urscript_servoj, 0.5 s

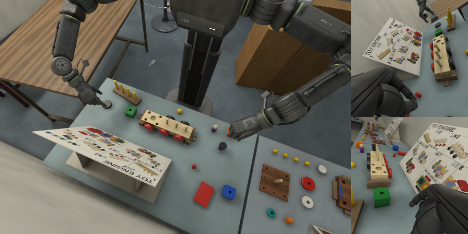R joints 59 64 -84 76 131 -56 -53, 473 -311 96, -32 29 -90, 66 75 1, 42, tips 13 1 104, 12 76 105, 6 36 63, -8 33 55, -18 33 50. L joints 85 79 -97 115 99 -44 -26, 452 269 208, 0 -1 -100, -57 82 -1, 0, tips 13 -37 103, 14 -46 106, 6 -37 57, -9 -35 51, -18 -34 46. Torso joints 796. Base. Camera 776 129 801, -44 -12 -89, -37 93 6
servoj([1.0221, 1.1173, -1.4575, 1.3291, 2.2943, -0.9718, -0.9264]) # right
rq_move(121) # right
set_thumb([0.013, 0.001, 0.104]) # right
set_index([0.012, 0.076, 0.105]) # right
set_middle([0.006, 0.036, 0.063]) # right
set_ring([-0.008, 0.033, 0.055]) # right
set_little([-0.018, 0.033, 0.050]) # right
servoj([1.4773, 1.3707, -1.6998, 2.0034, 1.7353, -0.7678, -0.4527]) # left
rq_move(255) # left
set_thumb([0.013, -0.037, 0.103]) # left
set_index([0.014, -0.046, 0.106]) # left
set_middle([0.006, -0.037, 0.057]) # left
set_ring([-0.009, -0.035, 0.051]) # left
set_little([-0.018, -0.034, 0.046]) # left
set_torso([0.796])
set_base([0.000, 0.000, 0.0000])

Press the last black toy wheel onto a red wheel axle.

servoj([0.9195, 1.1024, -1.4188, 1.1904, 2.3676, -0.9747, -1.0408]) # right
set_thumb([0.013, 0.002, 0.104]) # right
set_middle([0.006, 0.036, 0.062]) # right
set_little([-0.017, 0.033, 0.050]) # right
servoj([1.4768, 1.3708, -1.7001, 2.0044, 1.7318, -0.7678, -0.4497]) # left
rq_move(253) # left
set_thumb([0.013, -0.040, 0.102]) # left
set_index([0.015, -0.042, 0.104]) # left
set_middle([0.006, -0.037, 0.056]) # left
set_ring([-0.009, -0.035, 0.050]) # left
set_little([-0.017, -0.034, 0.046]) # left
set_base([0.000, 0.000, -0.0005])
